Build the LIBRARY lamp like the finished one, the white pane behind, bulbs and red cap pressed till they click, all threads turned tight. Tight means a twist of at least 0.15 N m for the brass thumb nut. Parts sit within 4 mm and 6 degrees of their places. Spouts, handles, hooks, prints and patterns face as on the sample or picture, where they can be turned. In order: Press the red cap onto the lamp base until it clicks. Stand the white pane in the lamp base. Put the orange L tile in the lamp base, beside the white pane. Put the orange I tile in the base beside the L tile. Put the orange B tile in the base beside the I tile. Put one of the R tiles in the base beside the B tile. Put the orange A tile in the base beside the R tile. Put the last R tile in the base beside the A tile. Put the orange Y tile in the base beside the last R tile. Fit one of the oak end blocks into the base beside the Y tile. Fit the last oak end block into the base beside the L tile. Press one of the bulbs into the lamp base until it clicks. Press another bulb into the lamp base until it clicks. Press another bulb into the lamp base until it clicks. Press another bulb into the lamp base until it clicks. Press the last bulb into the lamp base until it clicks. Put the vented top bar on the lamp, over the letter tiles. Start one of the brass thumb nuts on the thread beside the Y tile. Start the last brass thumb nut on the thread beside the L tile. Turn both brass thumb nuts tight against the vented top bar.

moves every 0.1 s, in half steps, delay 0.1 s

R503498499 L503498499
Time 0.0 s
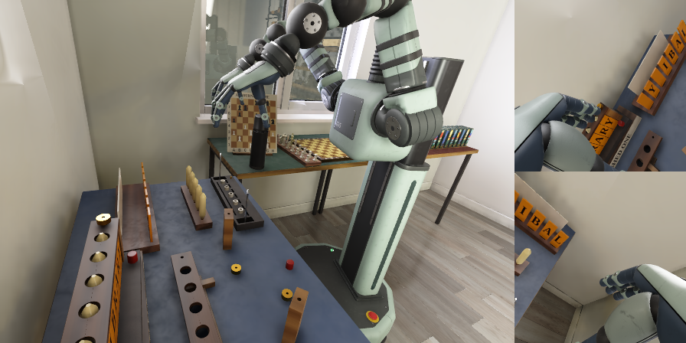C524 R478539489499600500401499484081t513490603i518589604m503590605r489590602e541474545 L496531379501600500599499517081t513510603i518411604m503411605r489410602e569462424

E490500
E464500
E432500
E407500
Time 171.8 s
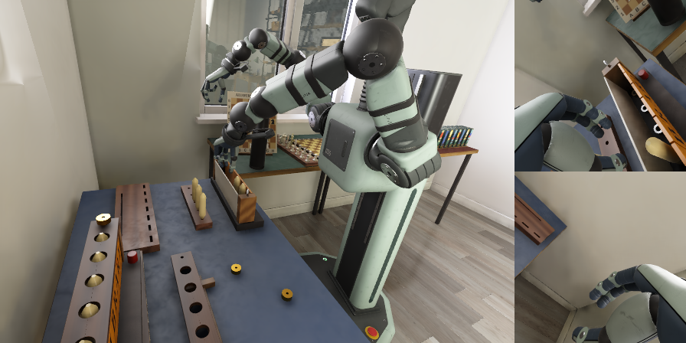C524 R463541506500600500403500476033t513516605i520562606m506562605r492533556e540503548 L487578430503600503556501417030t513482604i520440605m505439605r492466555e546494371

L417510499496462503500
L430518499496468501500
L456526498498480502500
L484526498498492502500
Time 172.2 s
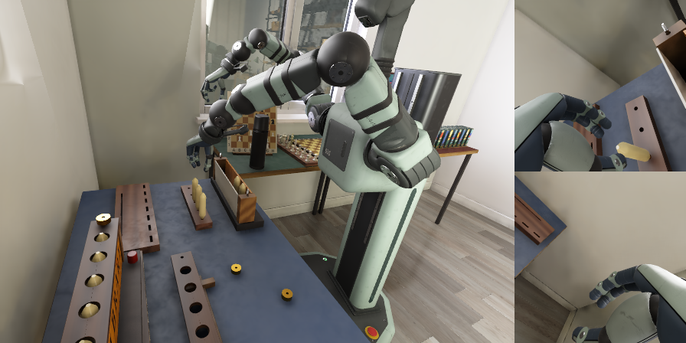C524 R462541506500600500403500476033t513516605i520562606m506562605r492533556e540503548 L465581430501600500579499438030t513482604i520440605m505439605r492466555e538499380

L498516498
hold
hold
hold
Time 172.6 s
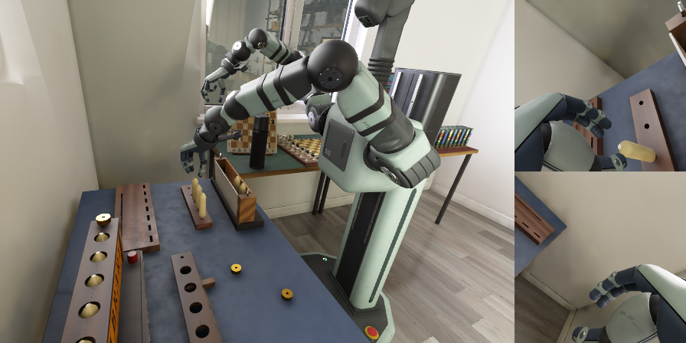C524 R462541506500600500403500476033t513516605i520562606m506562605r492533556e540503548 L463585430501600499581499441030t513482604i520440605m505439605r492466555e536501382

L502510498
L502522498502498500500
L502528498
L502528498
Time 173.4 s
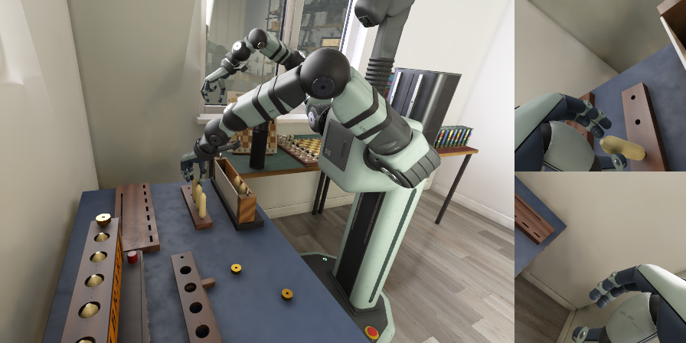C524 R462541506500600500403500476033t513516605i520562606m506562605r492533556e540503548 L463592430501600500581499442030t513482604i520440605m505439605r492466555e533505382

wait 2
Lt501493501i498503501m498504501
hold
Lt501492500i498503500
Lt500494500i499503500m500504500
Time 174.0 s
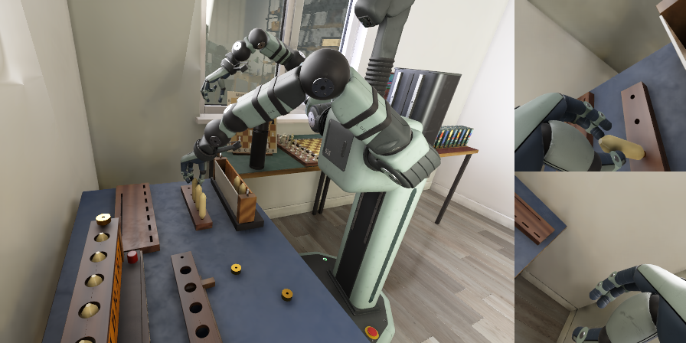C524 R462541506500600500403500476033t513516605i520562606m506562605r492533556e540503548 L463593430501600500581499442023t513477605i519441606m504442606r492466555e533505382

Li500503500m500505499
Lt500498500i500503500m500505499
Li500504500m500505499
Lt500498499i500504500
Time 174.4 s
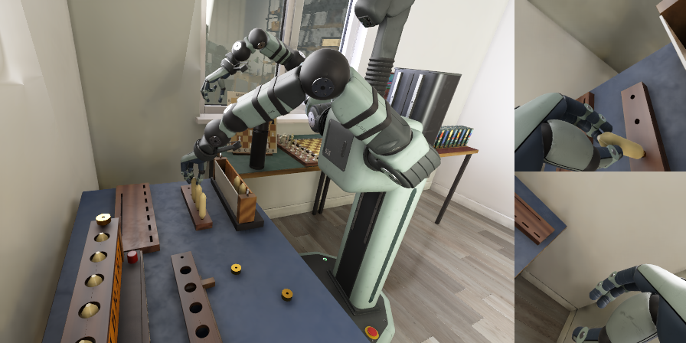C524 R462541506500600500403500476033t513516605i520562606m506562605r492533556e540503548 L463592430501600500581499442014t513473605i518445606m503447606r492466555e533505382

Lt499498499i499504500m500505500
Lt499498499i499505499m500505499
Lt499497499i499505499m500505499
Lt499494499m501504498
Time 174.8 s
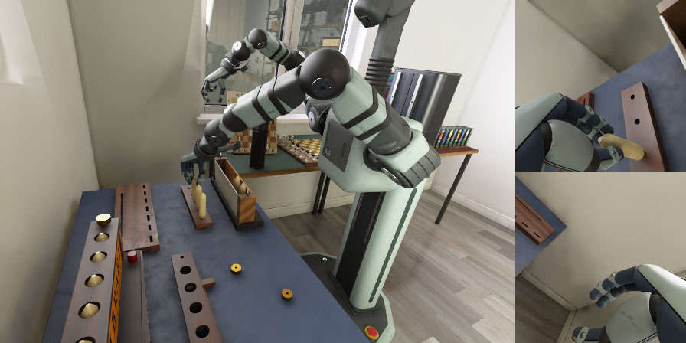C524 R462541506500600500403500476033t513516605i520562606m506562605r492533556e540503548 L463592430501600500581499442013t513474605i518447606m503449606r492466555e533505382

L502498498t499491498m501502498
L502488498
L504476499
L504472499
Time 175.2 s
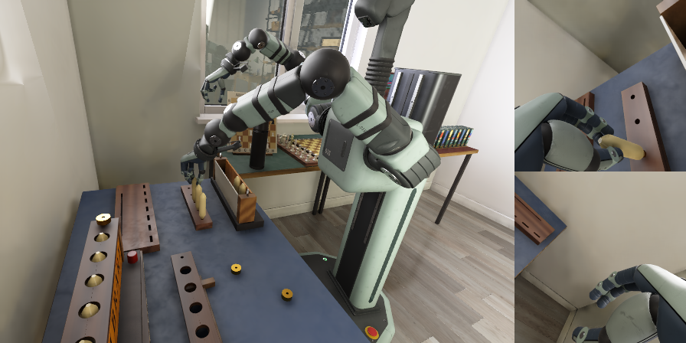C524 R462541506500600500403500476033t513516605i520562606m506562605r492533556e540503548 L463592430501600500581499442013t512474605i517449606m504450605r492466555e533505382

L502476500
L502484500
hold
L502498498
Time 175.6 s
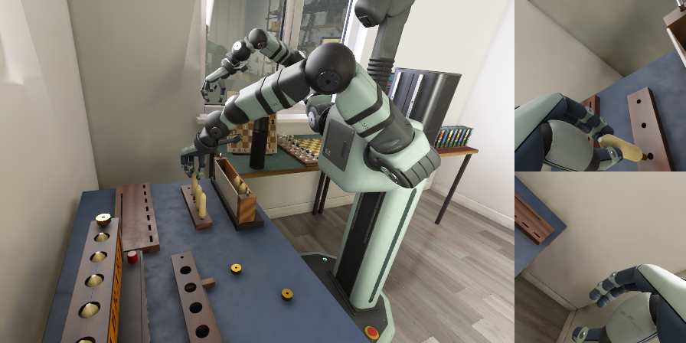C524 R462541506500600500403500476033t513516605i520562606m506562605r492533556e540503548 L463587430501600500581499442013t512474605i517449606m504449605r492466555e535502382

hold
L502496498
L502482498500502500500
L504464499500504500500
L514440504502512500500
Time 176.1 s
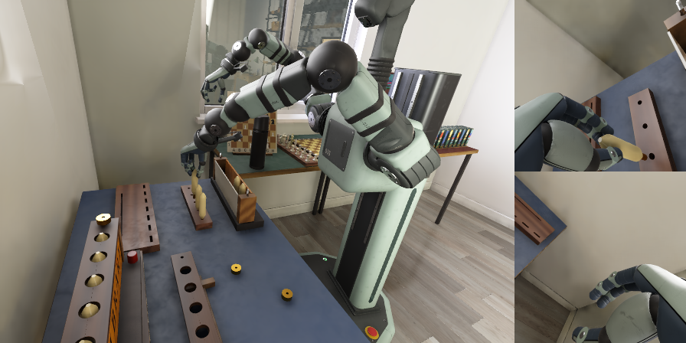C524 R462541506500600500403500476033t513516605i520562606m506562605r492533556e540503548 L463586430501600500581499441013t512474605i517449606m504449605r492466555e535502382

L529424510502522500500
L552428521504528499500
L573440530504532499500
L586458533504534499500
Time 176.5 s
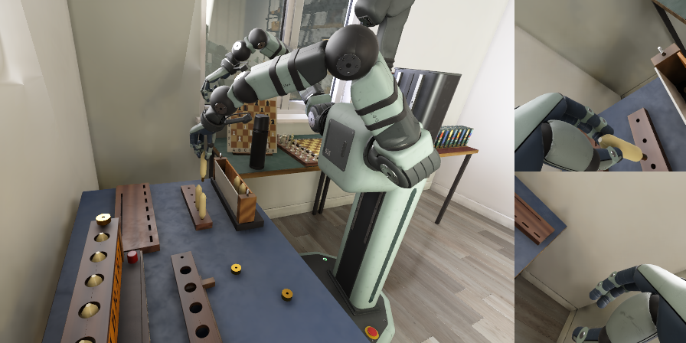C524 R462541506500600500403500476033t513516605i520562606m506562605r492533556e540503548 L471570433502600502570500428013t512474605i517449606m504449605r492466555e542495379

L588476536504534499500
L575516532502532496500
L557554524502528496500e481520490
L531572512502518498500
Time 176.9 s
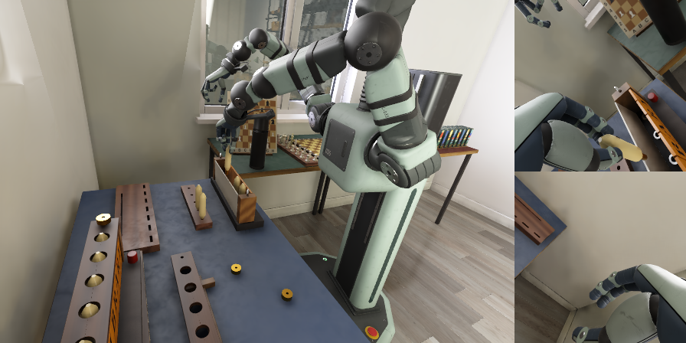C524 R463541506500600500403500476033t513516605i520562606m506562605r492533556e540503548 L488570440504600503550501414013t512474605i517449606m504449605r492466555e548490376

L510570503502508498500
L502554498
L502534498
L502516498
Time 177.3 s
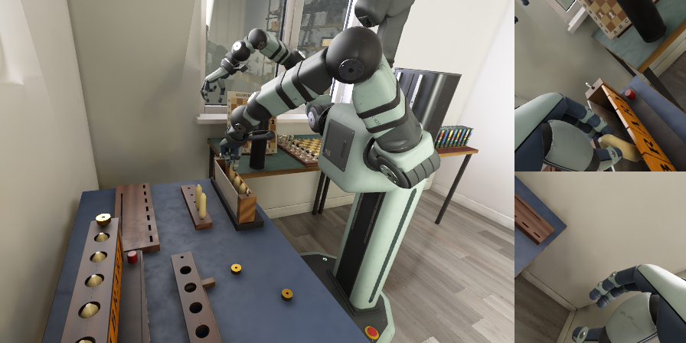C524 R462542506500600500403500476033t513516605i520562606m506562605r492533556e540503548 L490582441505600504545501411013t512474605i517449606m504449605r492466555e542496376

hold
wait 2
L502500498
L502504498
L502510498
